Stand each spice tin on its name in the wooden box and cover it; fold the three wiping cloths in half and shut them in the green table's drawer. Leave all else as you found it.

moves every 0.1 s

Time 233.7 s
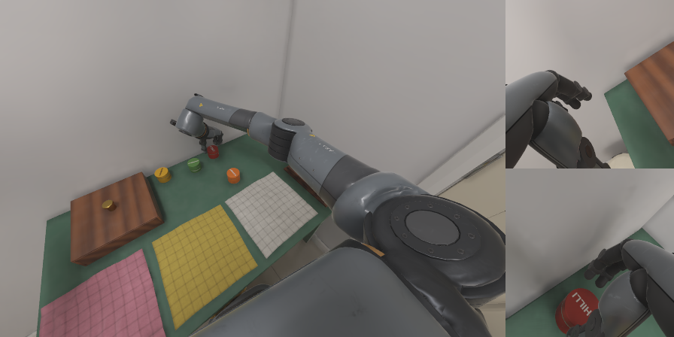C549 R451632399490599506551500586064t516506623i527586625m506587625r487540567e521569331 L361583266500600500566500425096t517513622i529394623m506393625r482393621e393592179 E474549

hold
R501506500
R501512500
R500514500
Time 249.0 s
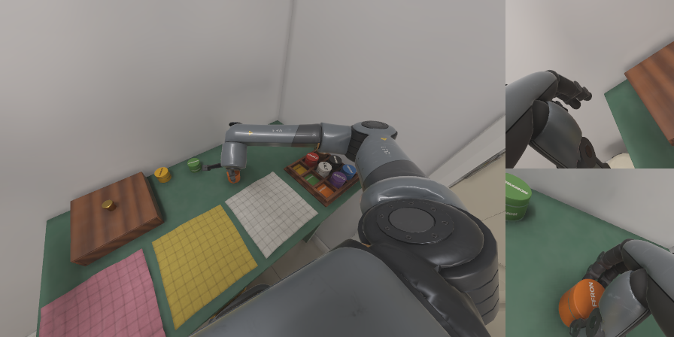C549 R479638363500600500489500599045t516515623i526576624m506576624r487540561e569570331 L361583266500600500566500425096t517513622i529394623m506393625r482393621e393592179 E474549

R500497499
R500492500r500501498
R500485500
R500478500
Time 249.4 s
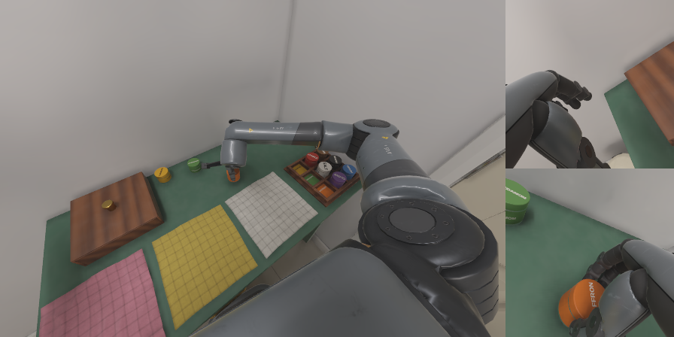C549 R479634363500600500489500599045t517515623i526576624m506576624r487541558e570569331 L361583266500600500566500425096t517513622i529394623m506393625r482393621e393592179 E474549

R501473500i499490499m500490498r500501499
R501470500
R505471499
R513479497500501500500
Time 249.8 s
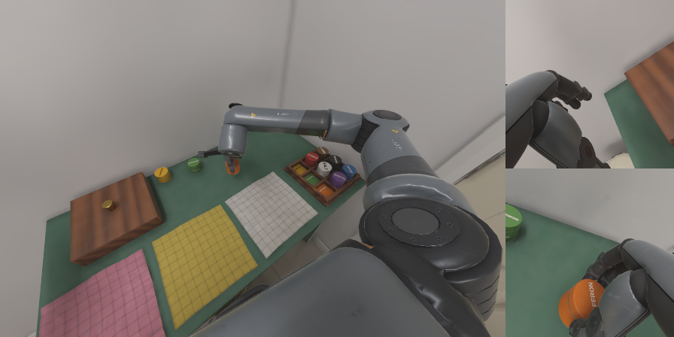C549 R480622363500600500489500599045t517515623i526576625m506576625r487542557e572563331 L361583266500600500566500425096t517513622i529394623m506393625r482393621e393592179 E474549

R521487496500502500500
R529495494500503500500
R532499493500503500500
R533500493499503500500
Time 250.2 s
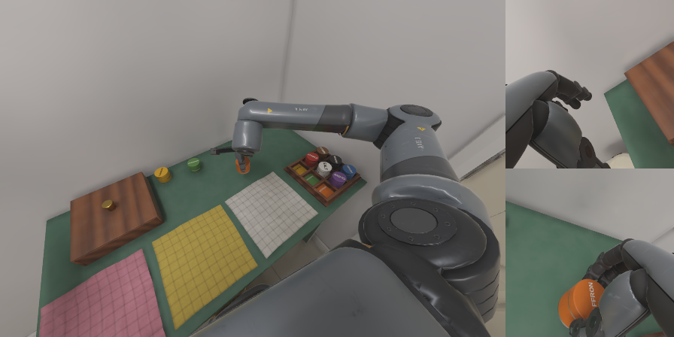C549 R491619360499600500493499600045t517515623i526576625m506576625r487542557e582558327 L360583266500600500566500425096t517513622i529394623m506393625r482393621e393592179 E474549

R533500493499503500500
R533500493500503500500
R533500493
R533500493500502500500
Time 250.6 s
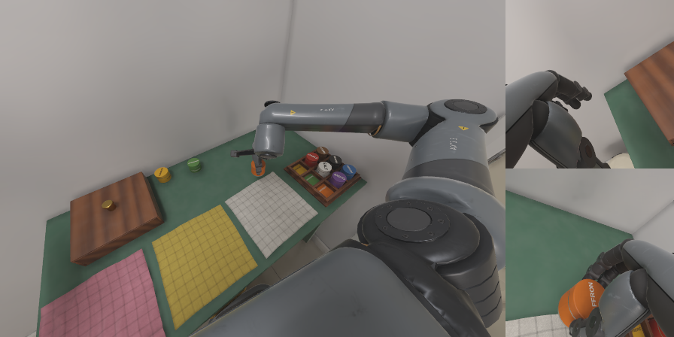C549 R506619357499600500497500600045t517515623i526576625m506576625r487542557e594551318 L360583266500600500566500425096t517513622i529394623m506393625r482393621e393592179 E474549

R533500493499503500500
R533500493499503499500
R533499493500503499500
R533499493500503500500
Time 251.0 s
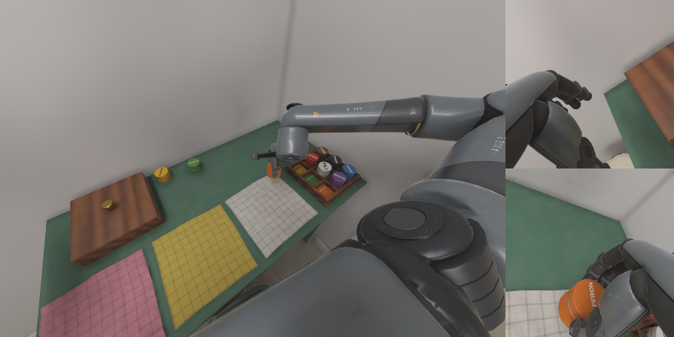C549 R521619354500600500501500600045t517515623i526576625m506576625r487542557e602541307 L360583266500600500566500425096t517513622i529394623m506393625r482393621e393592179 E474549

R533500493500503500500
R533500493500503500500
R533500493499503500500
R533500493499503500500
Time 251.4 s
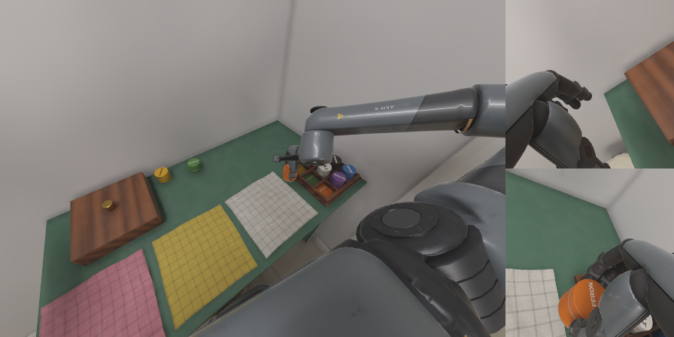C549 R535619351499600500506500600045t517515623i526576625m506576625r487542557e606528294 L360583266500600500566500425096t517513622i529394623m506393625r482393621e393592179 E474549

R533499493500503500500
R533499493500503499500
R533500493500503499500
R533500493500503500500
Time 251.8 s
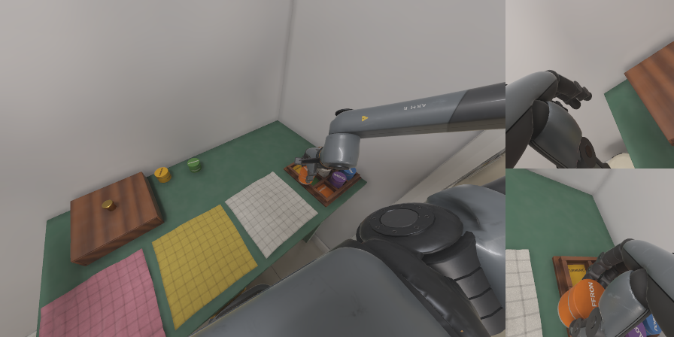C549 R550619348500600500510500599045t517515623i526576625m506576625r487542557e605517282 L360583266500600500566500425096t517513622i529394623m506393625r482393621e393592179 E474549

R533500494500503500500
R533500493500503500500
R530502494500503500500
R526506495
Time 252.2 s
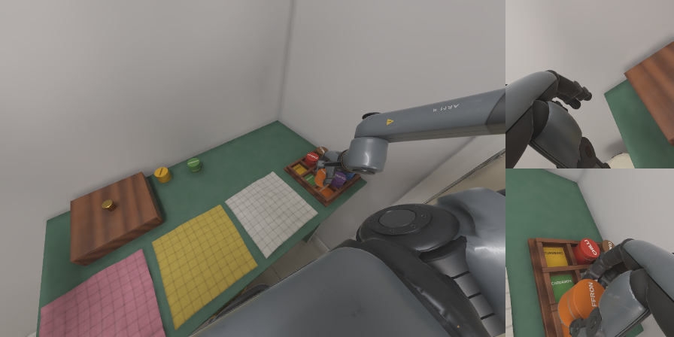C549 R564620346500600500515500599045t517515623i526576625m506576625r487542557e602510273 L360583266500600500566500425096t517513622i529394623m506393625r482393621e393592179 E474549

R520513497500501500500
R512519500
R505520501
R502516502
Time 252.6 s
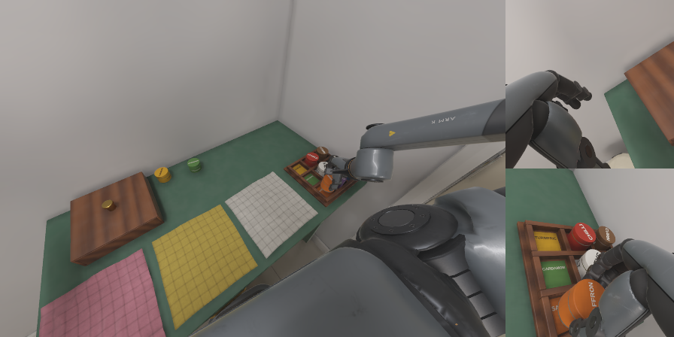C549 R570627345499600500515500599045t517515623i526576625m506576625r487542557e603512275 L360583266500600500566500425096t517513622i529394623m506393625r482393621e393592179 E474549

R501509501
R500503500
hold
hold
